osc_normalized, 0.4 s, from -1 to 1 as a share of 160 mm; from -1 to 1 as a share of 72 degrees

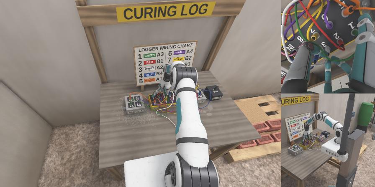R 728 -165 100, 0 0 -100, 100 0 0, 14, tips 0 -15 131, 105 -34 135, 9 12 131, -9 12 132, -106 -34 135. Base. Camera 22 172 976, 63 -11 -77, -18 -98 0

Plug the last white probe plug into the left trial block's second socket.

[-0.143, -0.016, 0.464, -0.001, 0.000, 0.061, 0.61, 0.000, -0.036, 0.000, 0.024, -0.005, -0.015, 0.020, 0.026, 0.000, -0.022, 0.030, -0.003, -0.010, 0.000, -0.010, 0.000, 0.000, 0.000]
